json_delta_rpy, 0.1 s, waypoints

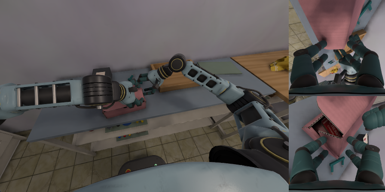R 478 -75 120, 15 68 -72, 39 63 68, 44, tips 19 -30 131, 19 30 131, -19 30 131, -19 -30 131. L 407 -37 165, 48 -46 -75, 86 8 50, 44, tips 19 30 131, 19 -30 131, -19 -30 131, -19 30 131. Base. Camera 126 -16 512, 60 -13 -79, -21 -98 0

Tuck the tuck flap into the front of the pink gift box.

{"right": {"position": {"x": 17.8, "y": -11.2, "z": 3.1}, "rotation": {"roll": 0.1, "pitch": 0.4, "yaw": -0.1}, "grip": 0.35, "thumb": {"thumb_x": -0.3, "thumb_y": 0.0, "thumb_z": 0.0}, "index": {"index_x": 0.0, "index_y": -4.2, "index_z": -0.5}, "middle": {"middle_x": 0.0, "middle_y": 0.6, "middle_z": 0.1}, "ring": {"ring_x": 0.0, "ring_y": -0.9, "ring_z": 0.2}}, "left": {"position": {"x": 3.1, "y": 0.5, "z": -4.8}, "rotation": {"roll": 0.0, "pitch": -0.1, "yaw": 0.0}, "grip": 0.40, "thumb": {"thumb_x": 0.0, "thumb_y": 0.0, "thumb_z": -0.7}, "index": {"index_x": 0.0, "index_y": 0.2, "index_z": 0.0}, "middle": {"middle_x": 0.0, "middle_y": 0.0, "middle_z": -0.1}, "ring": {"ring_x": 0.0, "ring_y": -0.2, "ring_z": 0.1}}, "base": {"forward": 0.0, "left": 0.5, "turn_left": 0.0}}
